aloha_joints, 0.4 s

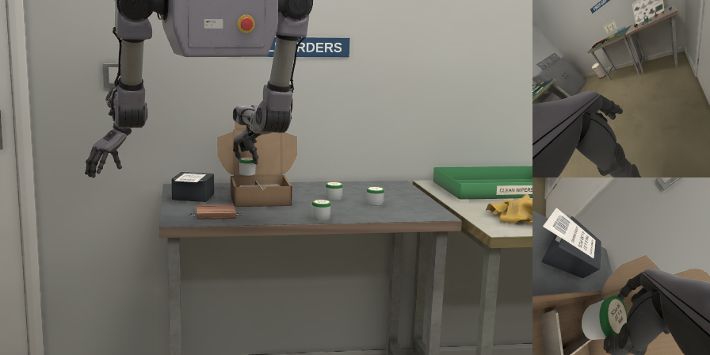R joints 6 -5 83 0 -42 -38, 549 -243 149, 26 -28 -92, 87 49 10, 38, tips 15 9 124, 23 80 126, 5 44 63, -12 42 56, -28 40 51. L joints 17 1 78 146 104 -68, 478 280 151, 13 1 -99, 44 -90 4, 96, tips 15 12 123, 26 -105 124, 5 -106 125, -16 -106 122, -40 -102 103. Torso joints 754. Base. Camera -1981 490 671, 93 -30 -22, -30 -95 1
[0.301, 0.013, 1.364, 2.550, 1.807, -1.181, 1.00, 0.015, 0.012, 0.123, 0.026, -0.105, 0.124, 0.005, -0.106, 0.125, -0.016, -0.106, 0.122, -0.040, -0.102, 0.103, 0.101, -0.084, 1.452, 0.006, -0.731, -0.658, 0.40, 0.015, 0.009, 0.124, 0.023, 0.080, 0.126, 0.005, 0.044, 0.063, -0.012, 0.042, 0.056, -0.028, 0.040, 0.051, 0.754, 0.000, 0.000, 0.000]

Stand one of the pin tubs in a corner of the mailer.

[0.302, 0.013, 1.364, 2.550, 1.807, -1.180, 1.00, 0.015, 0.012, 0.123, 0.026, -0.105, 0.124, 0.005, -0.106, 0.125, -0.016, -0.106, 0.122, -0.040, -0.102, 0.103, 0.115, -0.078, 1.342, 0.013, -0.635, -0.659, 0.24, 0.016, 0.023, 0.123, 0.022, 0.065, 0.124, 0.005, 0.044, 0.062, -0.012, 0.042, 0.056, -0.027, 0.039, 0.051, 0.754, 0.000, 0.000, 0.000]
